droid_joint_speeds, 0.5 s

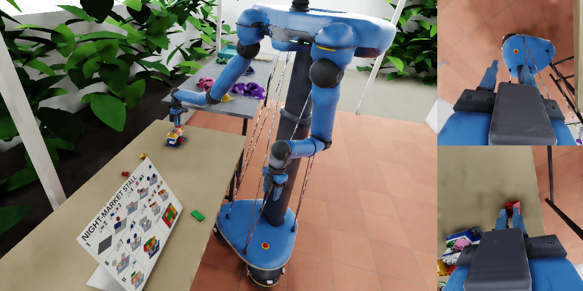R joints 73 27 57 0 -84 -11, 230 -701 38, 0 0 -100, -89 -47 0, 14. L joints 4 -27 136 0 -109 -4, 260 230 146, 0 0 -100, 0 -100 0, 50. Torso joints 715. Base. Camera 929 722 898, -50 -67 -55, -82 58 5

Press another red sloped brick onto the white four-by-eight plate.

[0.00, 0.02, -0.07, 0.00, 0.06, 0.00, 1.00, 0.00, 0.00, 0.00, 0.00, 0.00, 0.00, 0.47, 0.000, 0.000, 0.000, 0.000]
